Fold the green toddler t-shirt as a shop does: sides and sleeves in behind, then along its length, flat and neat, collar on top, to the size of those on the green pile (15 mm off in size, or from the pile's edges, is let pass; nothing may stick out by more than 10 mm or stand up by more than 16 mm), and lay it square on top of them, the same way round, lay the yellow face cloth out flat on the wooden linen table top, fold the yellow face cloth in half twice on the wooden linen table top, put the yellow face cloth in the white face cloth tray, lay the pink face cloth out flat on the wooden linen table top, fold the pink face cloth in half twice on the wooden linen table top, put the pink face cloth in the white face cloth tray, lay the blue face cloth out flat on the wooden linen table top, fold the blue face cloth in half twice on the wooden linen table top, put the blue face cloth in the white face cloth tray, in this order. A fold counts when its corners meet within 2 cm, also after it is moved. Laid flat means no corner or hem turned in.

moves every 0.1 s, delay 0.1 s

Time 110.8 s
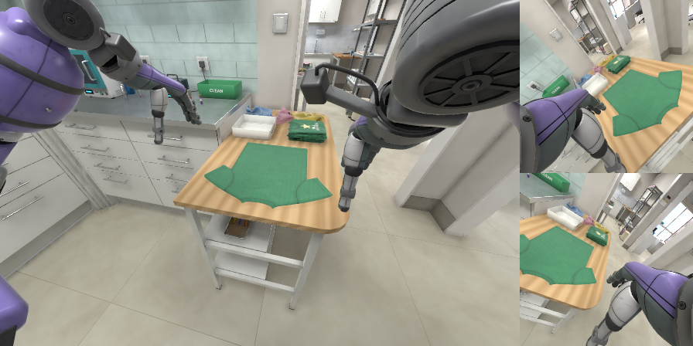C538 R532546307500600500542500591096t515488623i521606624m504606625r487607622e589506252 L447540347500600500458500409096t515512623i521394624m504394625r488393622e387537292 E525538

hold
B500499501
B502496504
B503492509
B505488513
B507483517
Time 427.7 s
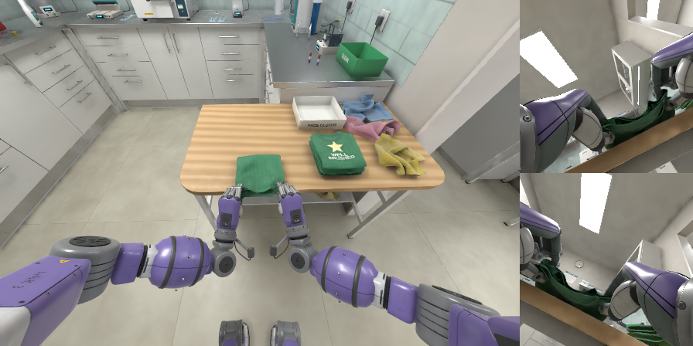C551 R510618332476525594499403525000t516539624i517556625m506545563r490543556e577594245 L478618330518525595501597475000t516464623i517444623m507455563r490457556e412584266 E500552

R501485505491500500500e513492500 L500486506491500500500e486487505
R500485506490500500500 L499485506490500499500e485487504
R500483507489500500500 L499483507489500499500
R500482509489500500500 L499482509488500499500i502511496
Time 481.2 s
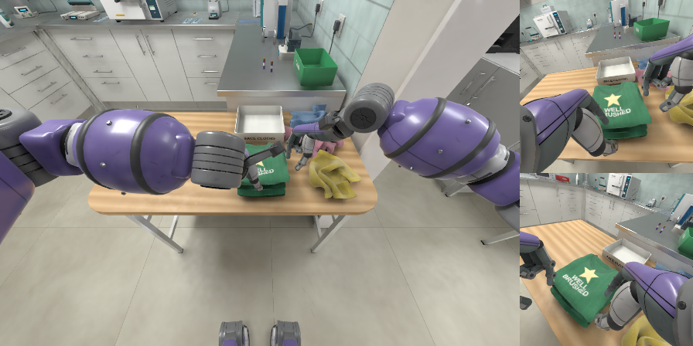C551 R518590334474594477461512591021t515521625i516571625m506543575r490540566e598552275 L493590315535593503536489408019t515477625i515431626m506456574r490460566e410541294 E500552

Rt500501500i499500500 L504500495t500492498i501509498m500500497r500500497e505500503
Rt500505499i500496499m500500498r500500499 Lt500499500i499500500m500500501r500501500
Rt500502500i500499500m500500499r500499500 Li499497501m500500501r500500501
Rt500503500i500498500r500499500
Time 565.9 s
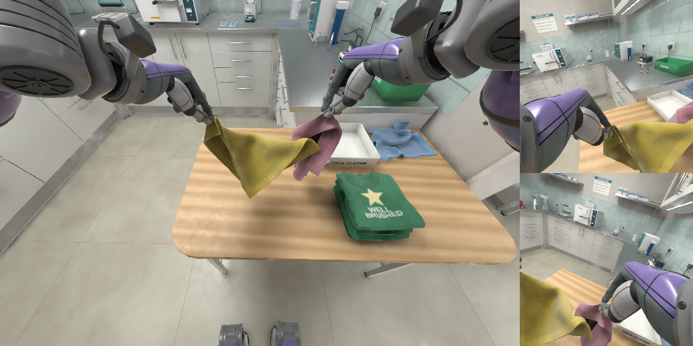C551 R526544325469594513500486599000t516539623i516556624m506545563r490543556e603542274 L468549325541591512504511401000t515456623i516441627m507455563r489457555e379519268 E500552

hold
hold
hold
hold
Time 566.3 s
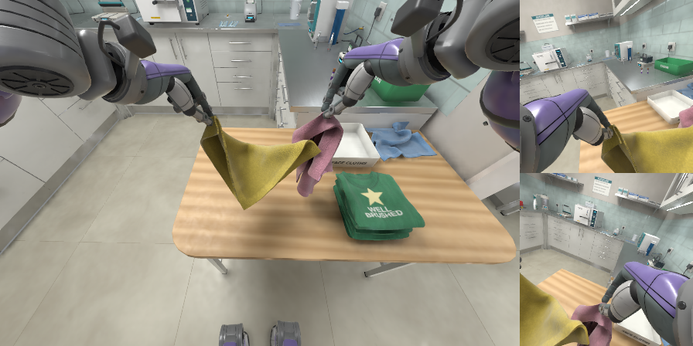C551 R526544325469594513500487599000t516539623i516556624m506545563r490543556e603542273 L468549325541591511504511401000t515456623i516441627m507455563r489457555e380518267 E500552

hold
hold
hold
hold
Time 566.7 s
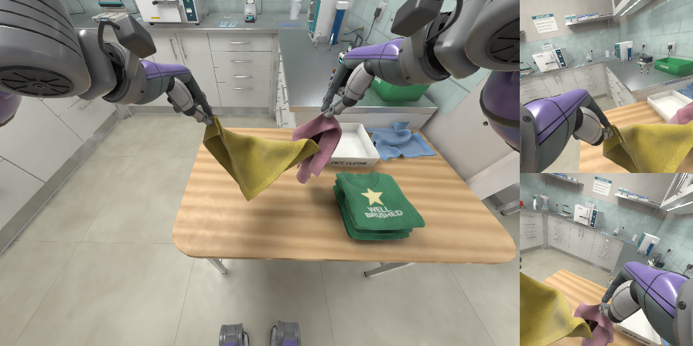C551 R526544325469594513500487599000t516539623i516556624m506545563r490543556e603542273 L468549325541591511504511401000t515456623i516441627m507455563r489457555e380518267 E500552

hold
hold
hold
hold
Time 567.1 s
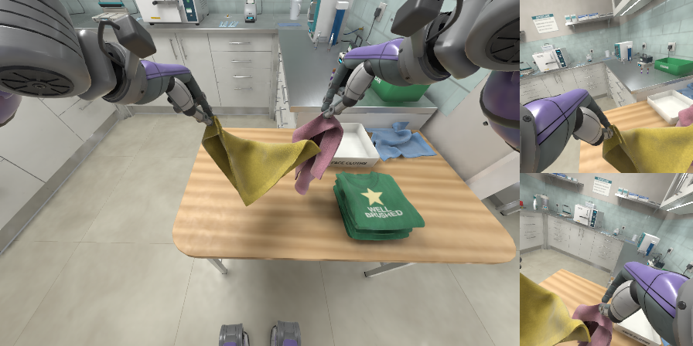C551 R526544325469594513500487599000t516539623i516556624m506545563r490543556e603542273 L468549325541591511504511401000t515456623i516441627m507455563r489457555e380518267 E500552

hold
hold
hold
hold
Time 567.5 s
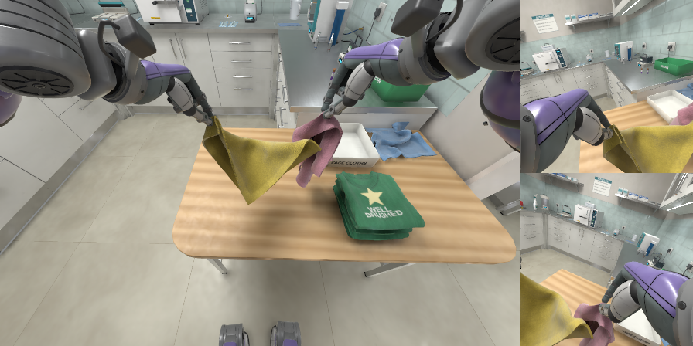C551 R526544325469594513500487599000t516539623i516556624m506545563r490543556e603542273 L468549325541591511504511401000t515456623i516441627m507455563r489457555e380518267 E500552

hold
hold
hold
hold
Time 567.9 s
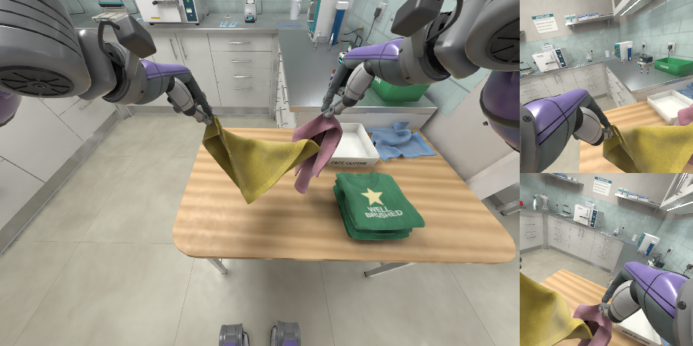C551 R526544325469594513500487599000t516539623i516556624m506545563r490543556e603542273 L468549325541591511504511401000t515456623i516441627m507455563r489457555e380518267 E500552

hold
hold
hold
hold
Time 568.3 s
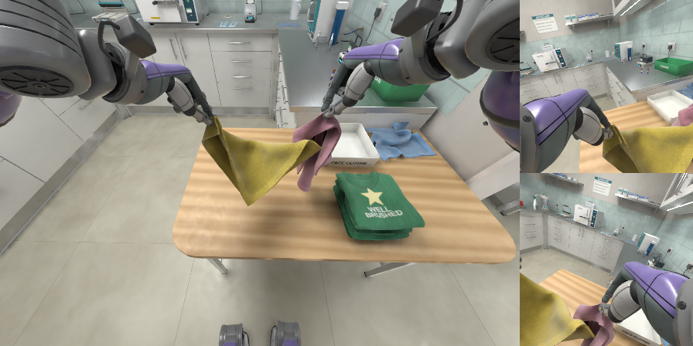C551 R526544325469594513500487599000t516539623i516556624m506545563r490543556e603542273 L468549325541591511504511401000t515456623i516441627m507455563r489457555e380518267 E500552

hold
hold
hold
hold
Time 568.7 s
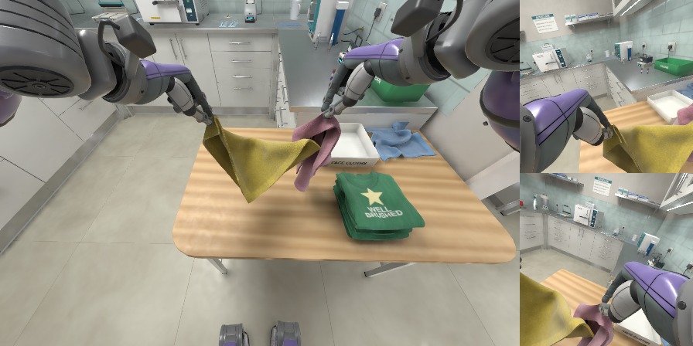C551 R526544325469594513500487599000t516539623i516556624m506545563r490543556e603542273 L468549325541591511504511401000t515456623i516441627m507455563r489457555e380518267 E500552

hold
hold
hold
hold
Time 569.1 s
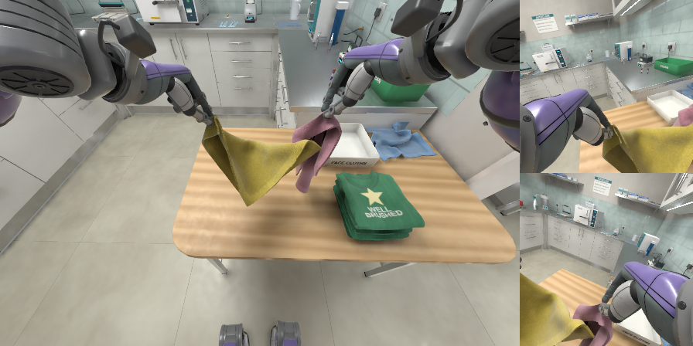C551 R526544325469594513500487599000t516539623i516556624m506545563r490543556e603542273 L468549325541591511504511401000t515456623i516441627m507455563r489457555e380518267 E500552

hold
hold
hold
R501500512 L501500505
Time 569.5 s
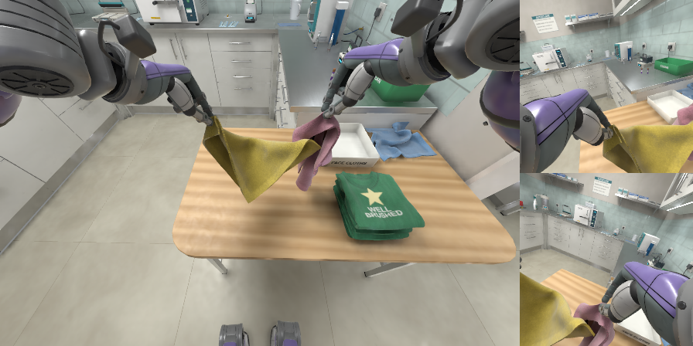C551 R526544325469594513500487599000t516539623i516556624m506545563r490543556e603542273 L468549325541591511504511401000t515456623i516441627m507455563r489457555e380518267 E500552

R502500525 L502500509
R503501534500501499500 L503500513
R504502537501501499500 L503500514501501500500
R503503540 L503500515
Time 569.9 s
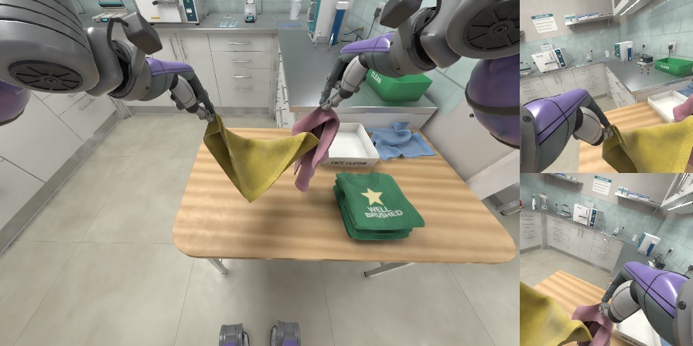C551 R527544333470594513500487599000t516539623i516556624m506545563r490543556e601542276 L469549328541591511504511401000t515456623i516441627m507455563r489457555e381519269 E500552

R504504542501501499500 L503500516
R503505543501501499500 L504500516
R503506545502501499500 L504500516
R503508544502501499500 L504500516501501500500
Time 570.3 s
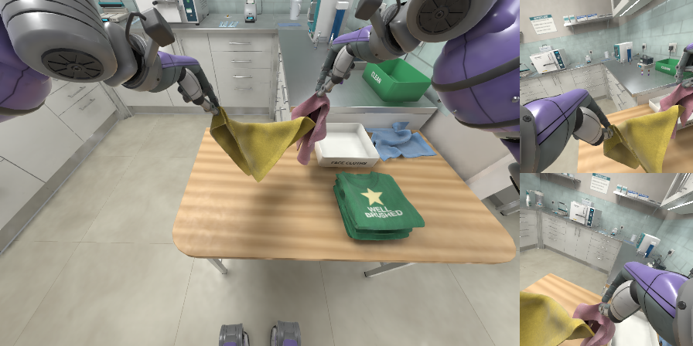C551 R529546350471595513501486599000t516539623i516556624m506545563r490543556e595544281 L470549334541591512503511401000t515456623i516441627m507455563r489457555e383519273 E500552

R503509542 L503500515
R502510540502501498500e484498513 L503500514
R501512538e484498512 L503500513501500500500
R500513535502501498500e484500511 L503500512501501500500
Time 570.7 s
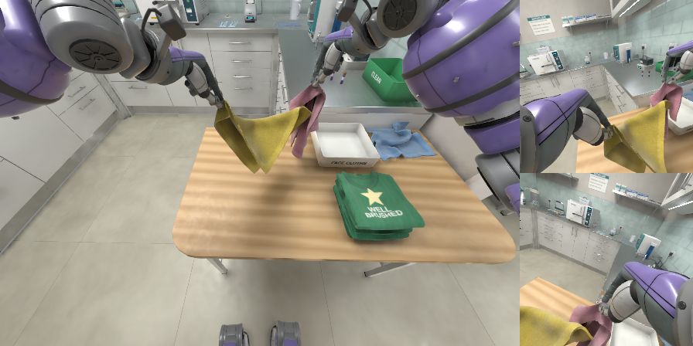C551 R530549367473595515501485599000t516539623i516556624m506545563r490543556e588544287 L472549341541591512502512401000t515456623i516441627m507455563r489457555e386519276 E500552

R499515528501502499500e486502509 L503501510501501500500
R497516522502502499500 L503500507501501500500
R496516516502501499500 L502500505
R495519509502501498500
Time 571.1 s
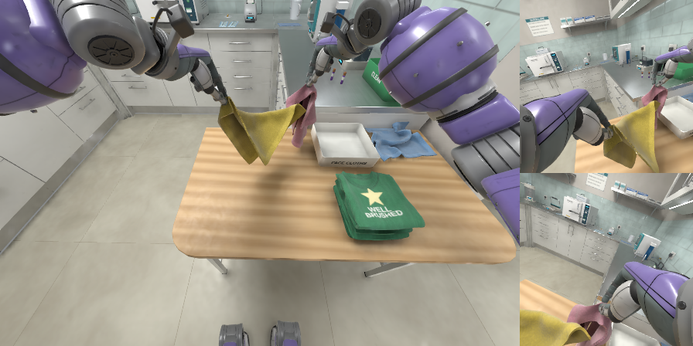C551 R529556380475595517503483599000t516539623i516556624m506545563r490543556e581545292 L473549345541591512501513401000t516456623i516441627m507455563r489457555e388520278 E500552

R494521503503502498500 L501501500501500500500
R494527498503502498500 L501501498
R494531495503502498500 L501502496
R493536494503501498500 L500502495
